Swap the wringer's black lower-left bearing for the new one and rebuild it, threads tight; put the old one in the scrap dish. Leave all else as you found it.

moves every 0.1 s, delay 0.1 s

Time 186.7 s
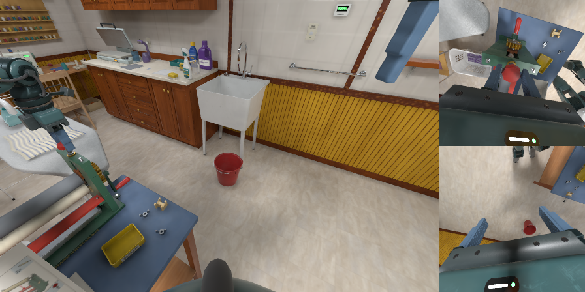C538 R566516302500600501400500500110e609484245 L384583353501600501587499451037e382528277

hold
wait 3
L500493500
L500486500
L501482500e502491499
L501480500500501500500e503490500
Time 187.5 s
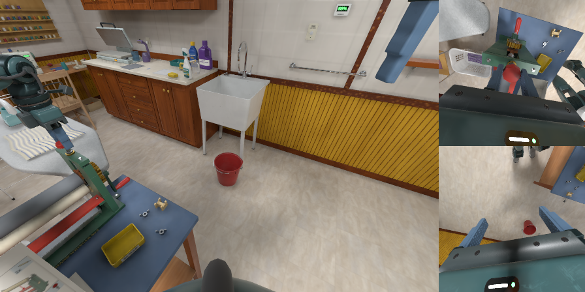C538 R566516301500600501400500500110e609484245 L384579353501600500587499451035e382526277

L499478499500504500500e502492499
L497477496500507500500e500493497
L492474488500512500500e496491491
L485471479500518500500
L480473472499521500500
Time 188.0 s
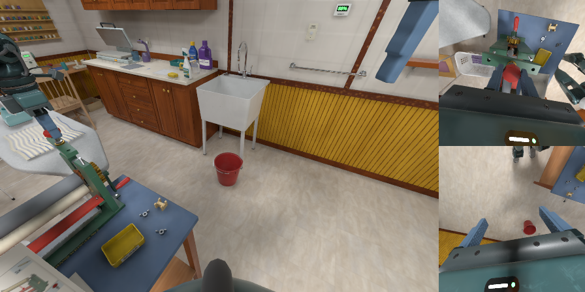C538 R566516301500600500400500500110e609484244 L382567349501600500579499438035e380522273

L477478469499521500500
L480485472500518501500
L485490478500513501500
L492494488499507500500
hold
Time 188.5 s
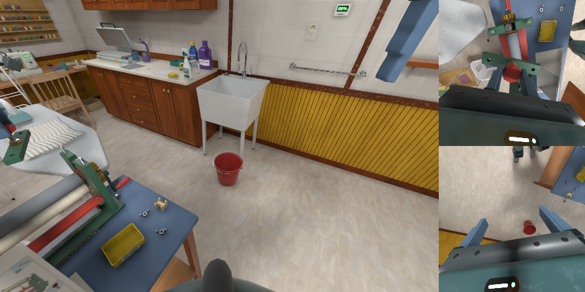C538 R566516302500600501400500500110e609484245 L371558335500600500554500416035e375523263

hold
hold
hold
B499501501
B496503511
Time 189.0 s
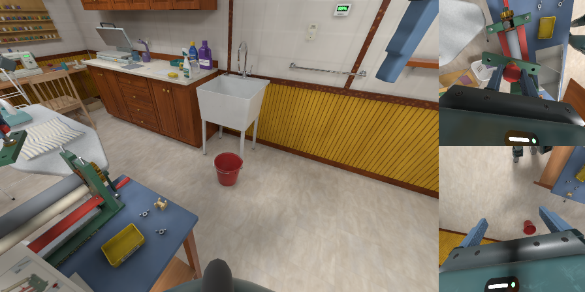C538 R566516301500600501400500500110e609484245 L371558335500600500554500416035e374522262

B490507528
B484511545
B480514555
B479514557
B481512552
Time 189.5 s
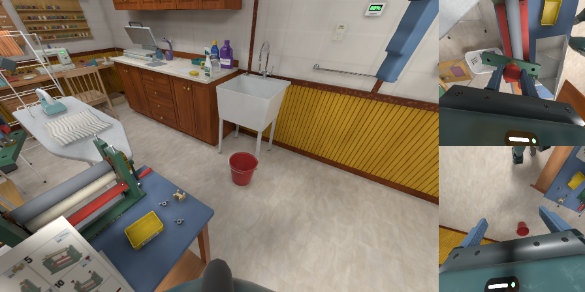C538 R566516301501600501400501500110e609484245 L371558335500600500554499416035e375523263

B486509539
B493505521
B497503511
B496506519
B490512536
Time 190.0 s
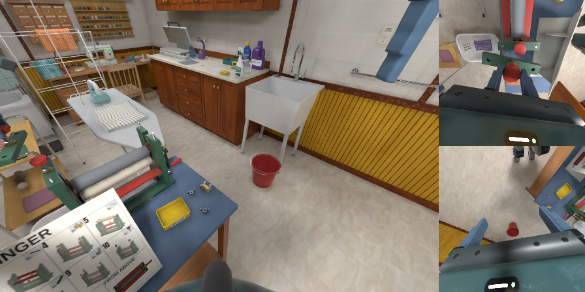C539 R566516301500600500400500500110e608484245 L371558335500600500554500416035e373522261

B485517551
B483519558
B484518555
B487514545
B492509529
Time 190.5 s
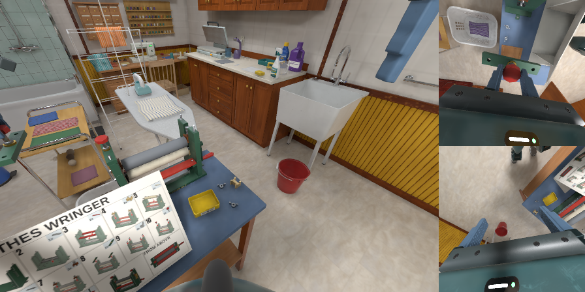C538 R566516301501600501400501500110e609484245 L371558335501600500554499416035e375523263

hold
hold
hold
hold
hold
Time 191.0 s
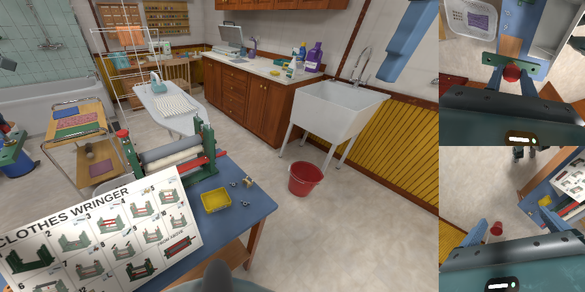C539 R566516302500600500400500500110e609484244 L371558335500600499554500416035e374522262

hold
hold
hold
hold
hold
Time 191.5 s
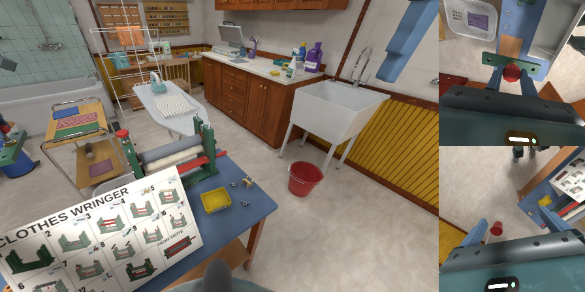C538 R566516302500600501400500500110e609484245 L371558335500600500554499416035e375523263

L500513500
L501528500
L500542499
L500549499
L500552499
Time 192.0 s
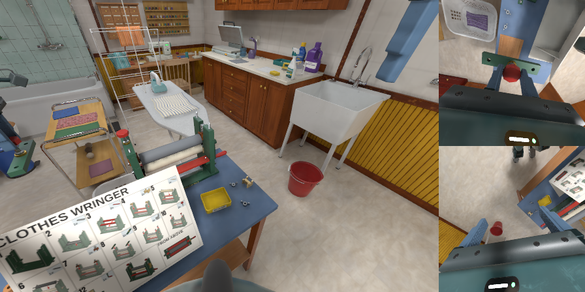C538 R566516301500600501400500500110e609484245 L371573335500600500554500416035e372529260

L500552500
L500553500
L501552499e500510503
L501552499500501500500e501510504
L501551499e503510509
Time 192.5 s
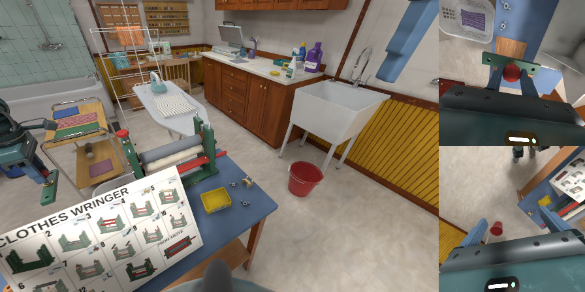C538 R566516301500600501400500500110e609484245 L371606335500600500554499416035e372536261

L500551500
L499549500500500501500
L500540500
L500529499
L500514500
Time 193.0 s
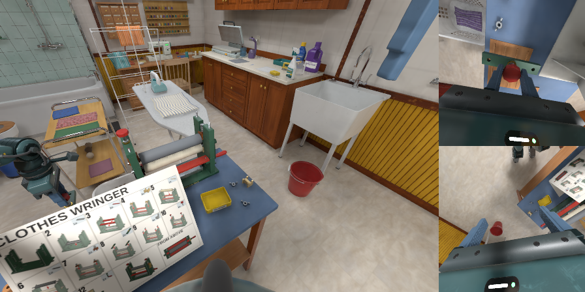C538 R566516301500600501400500500110e609484245 L371629335500600499554500416035e374543268

hold
hold
hold
hold
L500507501501500500500
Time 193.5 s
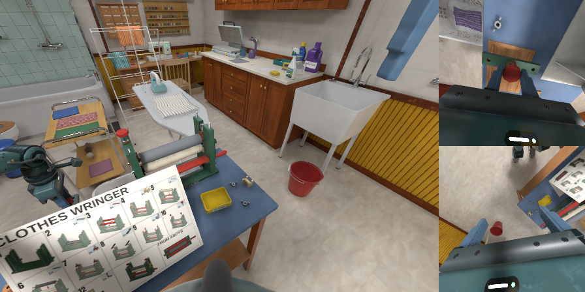C538 R566516301500600501400500500110e609484245 L371632335500600500554500416035e375543268

L501516502501500499500
L501519502501500499500
L500518502501500499500
L500513501
L500509501
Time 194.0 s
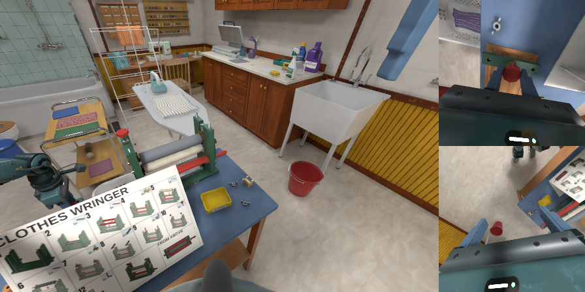C538 R566516301500600501400500500110e609484245 L371641336502600501554500416035e377548271

L500507500
L500506499
hold
L500500500
L500499500
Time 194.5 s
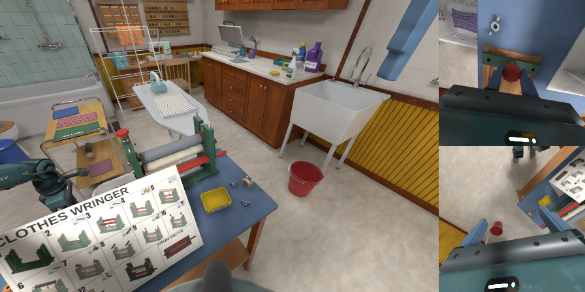C538 R566516301500600501400500500110e609484245 L371644336502600501554500416035e377549272

hold
L500500500500500500517
hold
hold
hold
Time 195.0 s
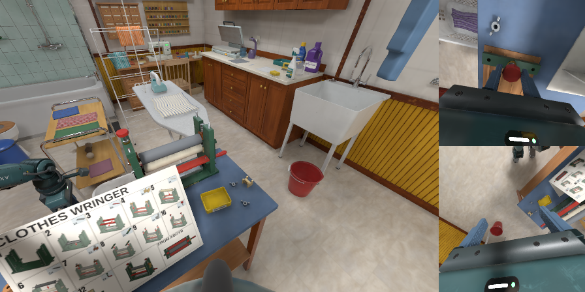C538 R566516302500600501400500500110e609484245 L371644337502600501554500416049e377549272

L500498499
L500489499
L501477501
L507467505
L514461509e497481497
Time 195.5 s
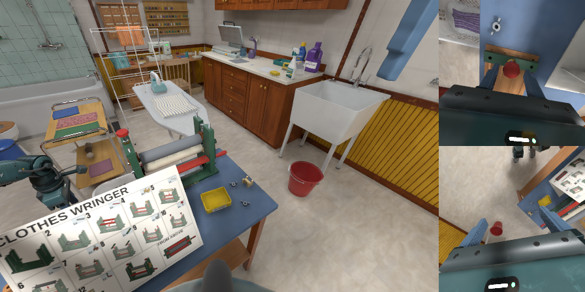C538 R566516302500600501400500500110e609484245 L372637337501600501554500416052e376545270

L521457513
L524456515
L526456517
L527457518
L528457518
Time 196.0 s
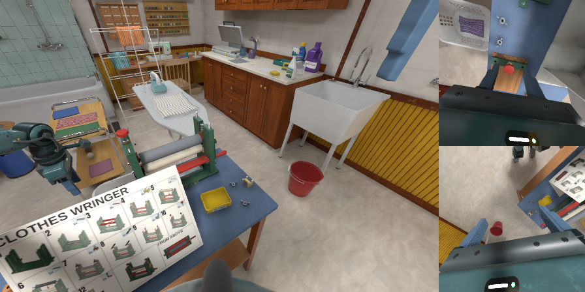C538 R566516302500600501400500500110e609484245 L384613344501600501554500416052e377536272

L529458518499500501500
L529458518e515481518
L530459519e517480518
L530460519
L530461520
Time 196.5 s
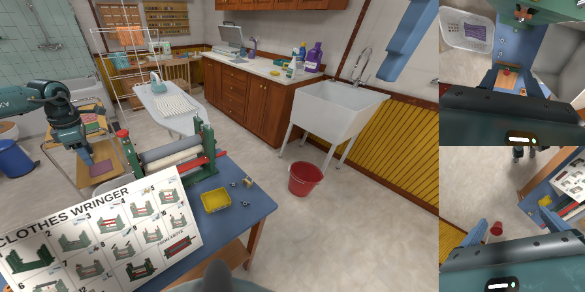C538 R566516301500600501400500500110e609484245 L401590354500600500554500416052e386527282

L531461521
L532463521
L530471518
L526479516
L518492512
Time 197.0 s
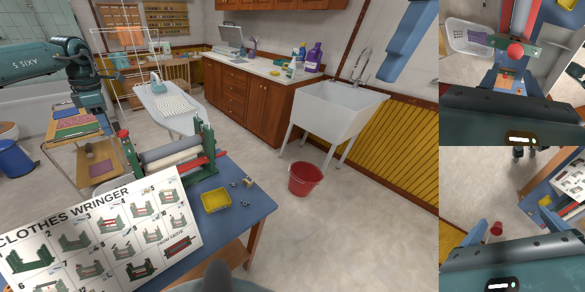C538 R566516302500600501400500500110e609484245 L419570366500600500554500416052e400520293

L511503507500500501500
L504505503
hold
L500501500
hold
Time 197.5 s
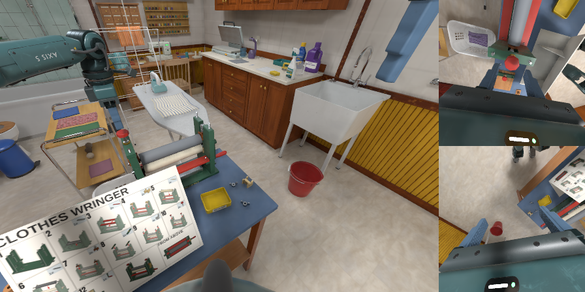C538 R566516302500600501400500500110e609484245 L422571368500600500554500416052e403520295

hold
hold
L500511500500500499500
L501521500
L501526500500500499500
L500523500
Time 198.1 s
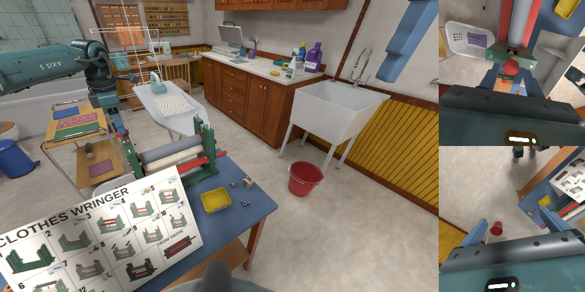C538 R566516302500600501400500500110e609484245 L422580367501600500554499416052e401524295

L500514500
hold
hold
L500500500500500499460
L500500500500500499460
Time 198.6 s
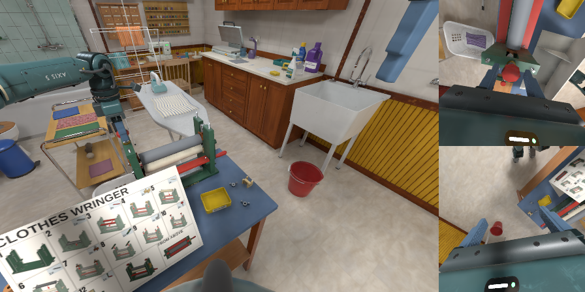C538 R566516302500600501400500500110e609484245 L422582367502600500554499416042e401525295

L500500500500500500460
L500500500500500500462
hold
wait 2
L500492500
L500485500
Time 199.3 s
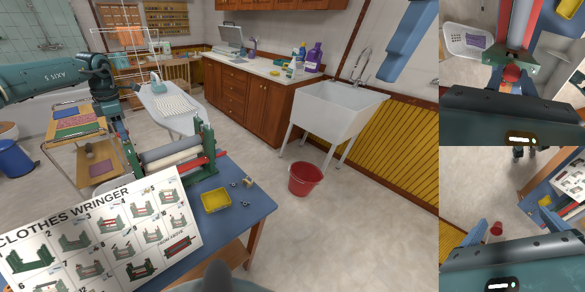C538 R566516302500600501400500500110e609484245 L422582368502600500554499416035e401525295

L501480500
L500479499
L497482497
L491489494e494492493
L479501487
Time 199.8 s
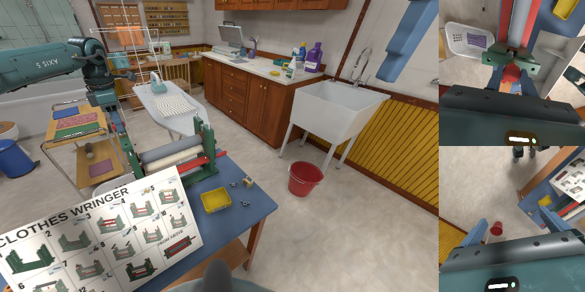C538 R566516302500600501400500500110e609484245 L420573366502600500554499416035e400521293

L469512480
L463521476
L462524476
L463527476499500501500
L464528476
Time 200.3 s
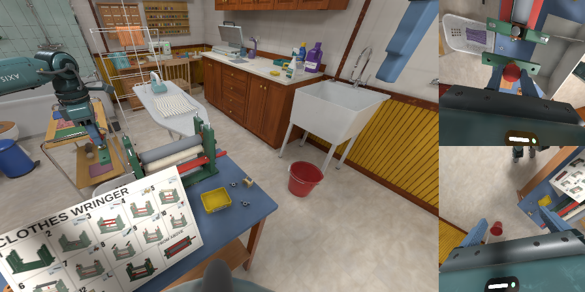C538 R566516301500600501400500500110e609484245 L401585354501600500554499416035e385526280

L464528476
L463529476
L464530477
L465531477
L465531477e489510481
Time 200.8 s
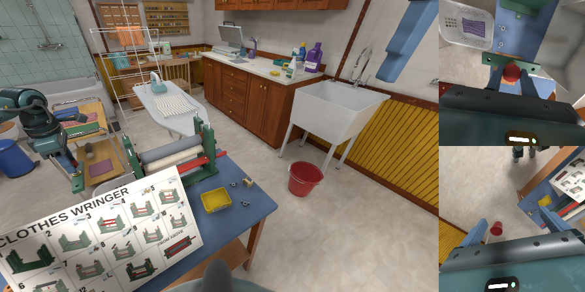C538 R566516302500600501400500500110e609484245 L382600343501600500554499416035e375535267

L466532478e491510483
L467533479e493510486
L468533479
L470534480499500501500
L473534482
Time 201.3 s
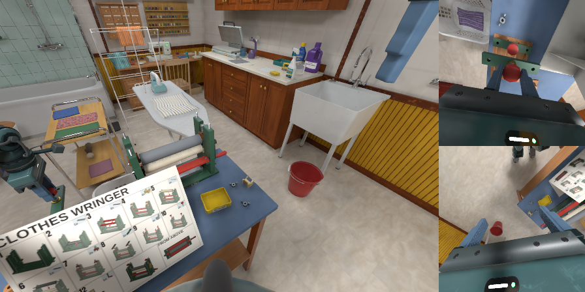C538 R566516302500600501400500500110e609484245 L362622330501600500554499416035e371540261

L481529488
L491521494
L498510498
hold
hold
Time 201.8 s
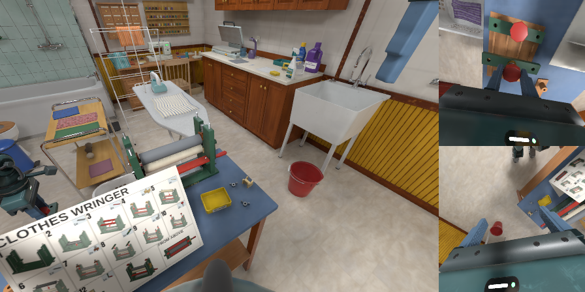C538 R566516302500600501400500500110e609484245 L357632327500600500554499416035e371544261

L500498500
hold
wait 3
L500507500
L500516501
L500519501501500500500
